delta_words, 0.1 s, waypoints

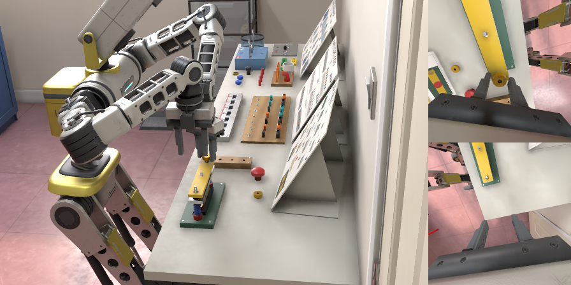R -89 697 1356, 0 100 0, 99 0 -16, 51. L -68 860 1635, 0 100 0, -78 1 62, 37. Base. Camera 986, -2 45 89, 100 5 0

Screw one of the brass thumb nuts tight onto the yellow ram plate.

R right 0 L left 1 cw 6 B500500500
